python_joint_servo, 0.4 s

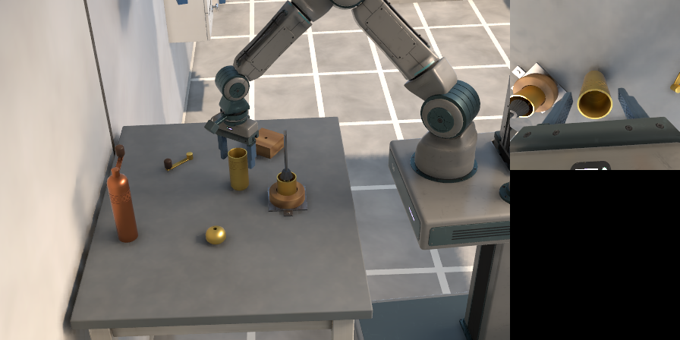R joints 39 42 40 100 -35 51 -35, 576 -97 91, 0 -1 -100, 79 -62 1, 76. Torso joints 549. Base. Camera 596 1477 1175, -3 -81 -58, -100 8 -5
arm.servo_j([0.683, 0.738, 0.704, 1.742, -0.609, 0.888, -0.617])
arm.gripper.move(0.076)
torso.move(0.549)
base.move(0.000, 0.000, 0.000)

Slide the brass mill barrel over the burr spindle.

arm.servo_j([0.683, 0.737, 0.704, 1.743, -0.608, 0.887, -0.617])
arm.gripper.move(0.041)
